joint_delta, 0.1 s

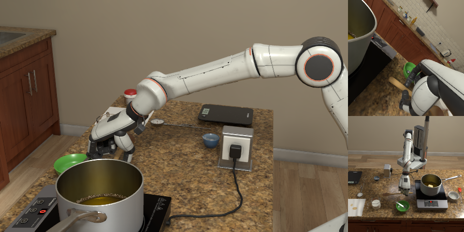R joints -41 29 83 -12 35 -14, 613 494 61, 9 -7 -99, 69 73 1, 2, tips 24 49 154, 26 79 157, 9 64 89, -15 61 79, -31 60 72. Torso joints 469. Camera -383 919 696, 77 -50 -40, -54 -84 2

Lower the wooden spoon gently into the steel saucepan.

R498473478483546489498t501505498i501495498m500500500r500501500l501500500
